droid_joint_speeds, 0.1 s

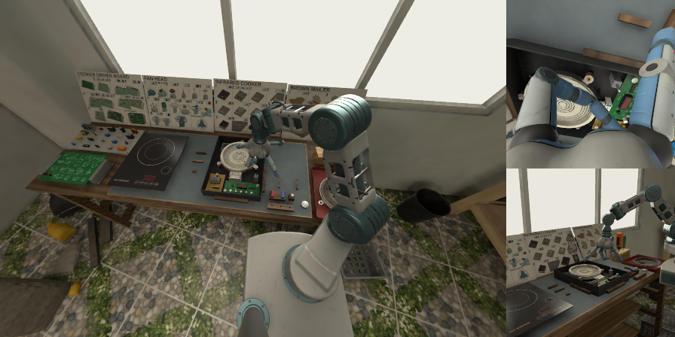R joints 41 -81 31 97 -3 47 -102, 512 178 105, 4 7 -100, -80 60 1, 3, tips 0 -11 127, 120 0 142, 0 12 128, -120 0 142. Torso joints 579. Base. Head 3 55. Camera 12 168 760, 57 3 -82, 5 -100 0

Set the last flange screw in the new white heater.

[0.02, 0.07, 0.27, 0.01, -0.10, -0.32, -0.20, 0.99, 0.000, 0.000, 0.000, 0.000, 0.000, 0.000, 0.000, 0.000, 0.000, 0.000, 0.000, 0.000, 0.001, 0.000, 0.000, 0.00, 0.00, 0.00]
